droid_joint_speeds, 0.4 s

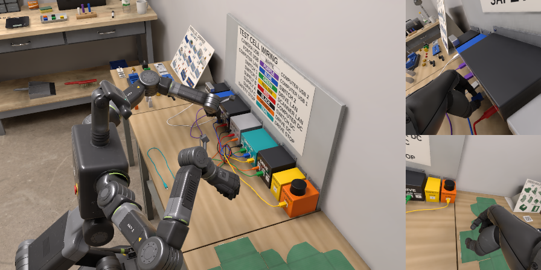R joints 138 78 -91 126 -95 95 -100, 416 -325 242, 12 22 -97, 87 -50 0, 11, tips 15 28 124, 15 65 125, 6 43 74, -10 40 66, -21 39 60. L joints 115 35 -120 74 67 -83 128, 663 347 50, 26 -1 -97, -16 -99 -4, 2, tips 16 -35 124, 16 -59 125, 7 -45 62, -10 -43 56, -22 -42 51. Torso joints 188. Base. Camera 7 -1188 1183, 28 75 -59, 94 -35 0

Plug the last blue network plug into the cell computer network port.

[0.00, 0.00, 0.00, 0.00, 0.00, 0.00, 0.00, 0.88, 0.000, 0.000, 0.000, 0.000, 0.000, 0.000, 0.000, 0.000, 0.000, 0.000, 0.000, 0.000, 0.000, 0.000, 0.000, -0.02, -0.05, 0.01, -0.09, 0.03, -0.02, -0.03, 1.00, 0.000, 0.000, 0.000, 0.000, 0.000, 0.000, 0.000, 0.000, 0.000, 0.000, 0.000, 0.000, 0.000, 0.000, 0.000, 0.000, 0.000, 0.000, 0.000]
